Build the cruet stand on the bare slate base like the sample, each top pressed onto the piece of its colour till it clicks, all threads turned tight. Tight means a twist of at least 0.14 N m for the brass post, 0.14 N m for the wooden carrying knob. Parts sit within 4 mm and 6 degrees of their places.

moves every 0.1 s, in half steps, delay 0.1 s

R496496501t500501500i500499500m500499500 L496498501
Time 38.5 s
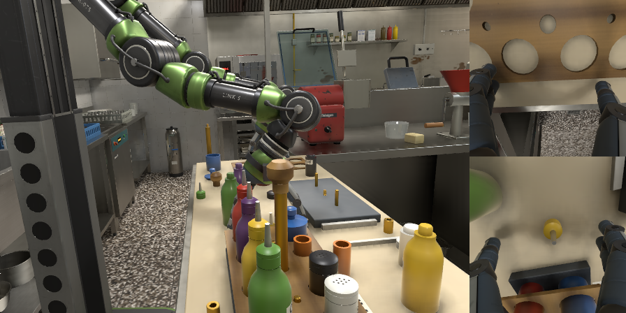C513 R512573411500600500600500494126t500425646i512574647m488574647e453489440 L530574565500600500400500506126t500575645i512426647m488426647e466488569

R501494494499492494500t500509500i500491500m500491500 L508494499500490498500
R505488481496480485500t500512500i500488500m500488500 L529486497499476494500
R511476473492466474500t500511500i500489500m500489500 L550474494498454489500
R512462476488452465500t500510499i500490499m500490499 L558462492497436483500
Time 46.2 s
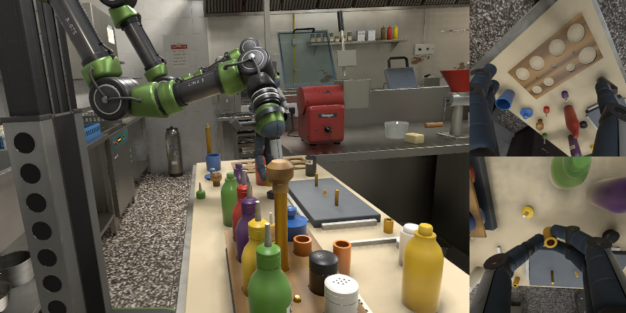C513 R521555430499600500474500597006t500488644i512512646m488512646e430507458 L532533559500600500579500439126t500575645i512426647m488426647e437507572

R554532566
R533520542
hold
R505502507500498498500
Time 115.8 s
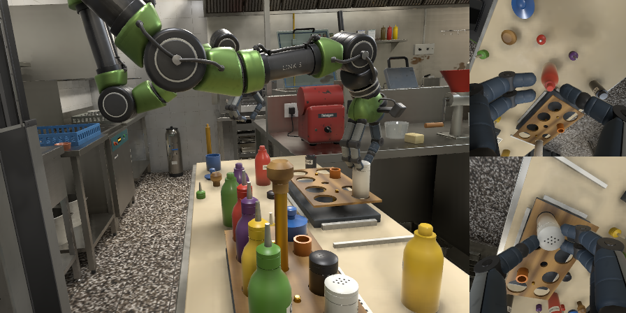C513 R567550426492599492417489445025t500482642i512524646m488522646e472492401 L509533506500600500581500558028t500523629i512478631m488478631e416514496

R498540500
R498538500
R498530500
R498518500
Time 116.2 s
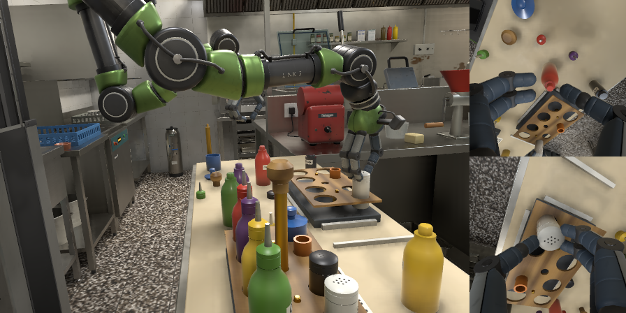C513 R567555426492599492417489445025t500482642i512524646m488522646e472491401 L509533506500600500581500558028t500523629i512478631m488478631e416514496

R496510499
hold
R496502499
hold
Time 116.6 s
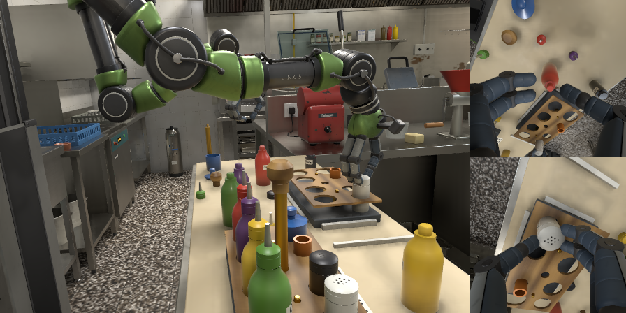C513 R567556426492599492417489445025t500482642i512524646m488522646e473491401 L508533506500600500581500558028t500523629i512478631m488478631e416514496

hold
Lt500502502i500498502m500498502
Lt500514512i500487511m500487511
Lt500532517i500468517m500468517
Lt500544514i500460514m500459514
Lt500538505i500465506m500464506
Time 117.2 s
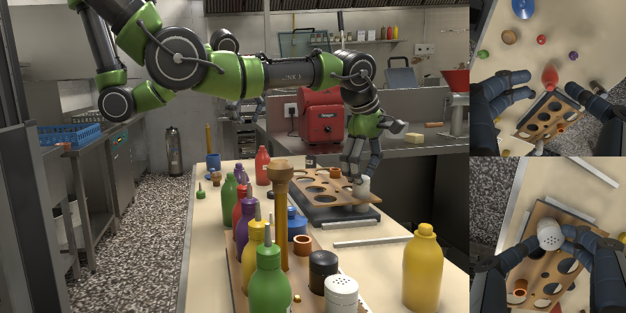C513 R567556426492599492417489445025t500482642i512524646m488522646e473491401 L508533506500600500581500558067t500543644i512458645m488459645e416514496

Lt500523500
Lt500510498i500487498m500487498
Lm500493499
Li500495499
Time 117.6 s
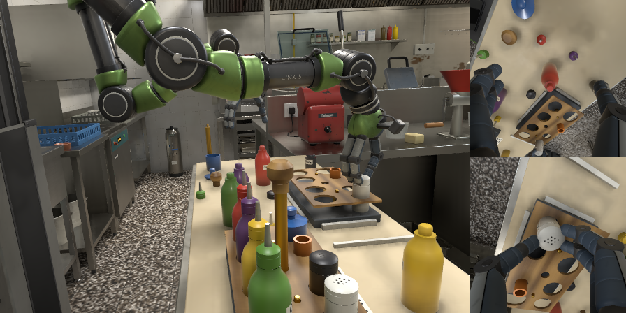C513 R567556426492599492417489445025t500482642i512524646m488522646e473491401 L508533506500600500581500558126t500574646i512429647m488429647e416514496

Rt500517493i500482494m500483495 Lt500501500
Rt500501500i500499500m500499500
Rt500499500i500501500m500501500
Rt500498500i500502500m500502500
Rt500497500i500503500m500503500
hold
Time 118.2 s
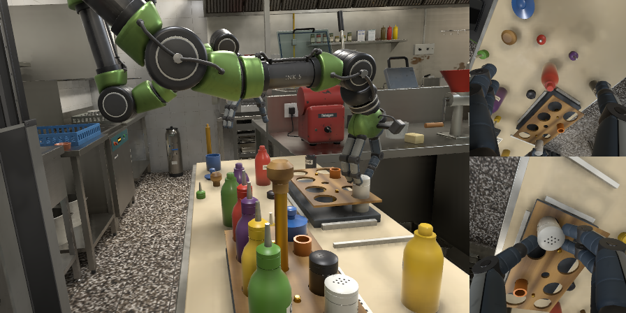C513 R567557426492599492417489445031t500478642i512528647m488526646e473491401 L509533506500600500581500558126t500575645i512426646m488426647e416514496

Rt500498500
Rt500498501m500502500
R496490499t500495503i500498500m500500501 L496488501t500491500i500509500m500509500
R498476500 L493470505t500488500i500513500m500512500
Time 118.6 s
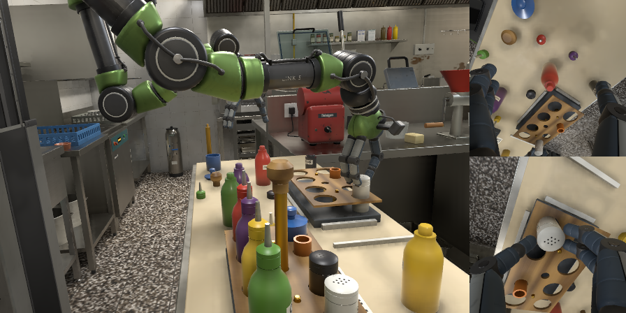C513 R567557426492599492417489445036t500475643i512529647m488528646e472492401 L508533506500600500581500558126t500574646i512428647m488428647e416514496

R496456499m500499500 L485462516500496498500t500489500i500512500m500511500
R494438497 L472468532500494500500t500489500i500511500m500510500
R477428490502500498500 L457490554500488500500t500489500i500512500m500511500
R451422478503500496500 L441516575500486500500t500489500i500512500m500511500
